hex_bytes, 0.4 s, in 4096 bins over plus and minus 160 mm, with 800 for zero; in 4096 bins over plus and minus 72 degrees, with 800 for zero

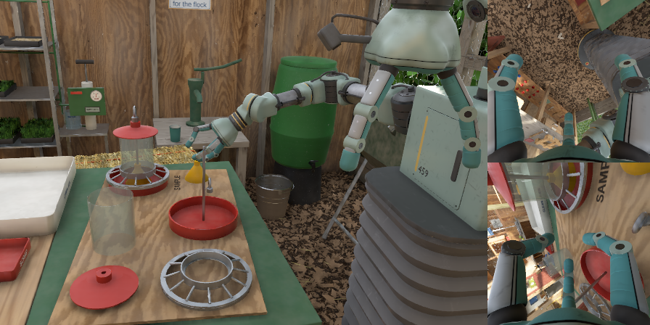R -131 455 1190, -78 61 -15, 61 66 -44, 51, tips 0 -34 147, 29 17 147, -29 17 147. L 182 149 444, 0 100 0, -15 0 99, 142, tips 0 82 147, 71 -41 147, -71 -41 147. Base. Camera 616, 2 37 93, 100 -5 0

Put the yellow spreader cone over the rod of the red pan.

C2F59376B7248BD99DA388008008008008008008008008007FC8077FD800800800000800800800800800800800800800800800800
